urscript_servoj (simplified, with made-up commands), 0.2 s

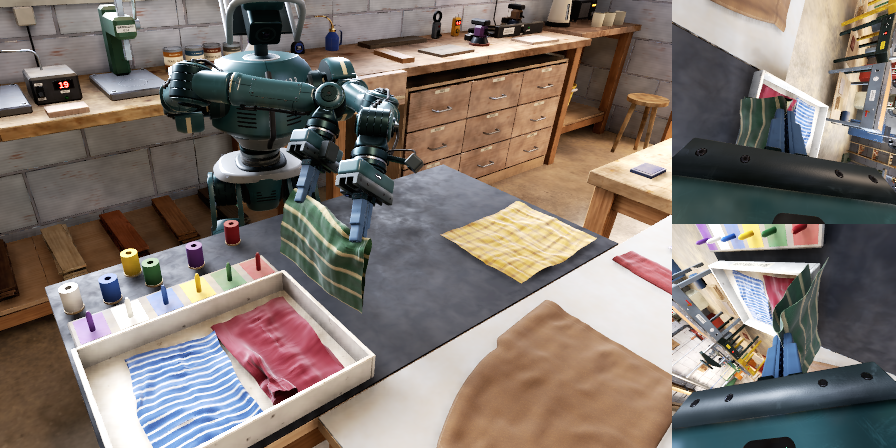R joints 112 -2 -104 66 -106 95 -145, 600 -25 213, 54 -42 -73, -28 73 -62, 2. L joints 94 2 -71 29 77 -57 -123, 760 33 210, 63 -34 -70, 29 -73 62, 2. Torso joints 290. Base. Camera 1440 -224 651, -83 26 -50, 29 96 2
right: servoj([1.9482, -0.0327, -1.8150, 1.1440, -1.8575, 1.6604, -2.5361])
right: rq_move(250)
left: servoj([1.6445, 0.0297, -1.2466, 0.5138, 1.3478, -1.0004, -2.1388])
left: rq_move(250)
set_torso([0.290])
set_base([0.000, 0.000, 0.0000])

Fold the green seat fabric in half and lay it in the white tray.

right: servoj([1.9475, -0.0350, -1.8200, 1.1362, -1.8656, 1.6529, -2.5420])
right: rq_move(251)
left: servoj([1.6447, 0.0164, -1.2379, 0.4831, 1.3538, -0.9894, -2.1591])
left: rq_move(255)
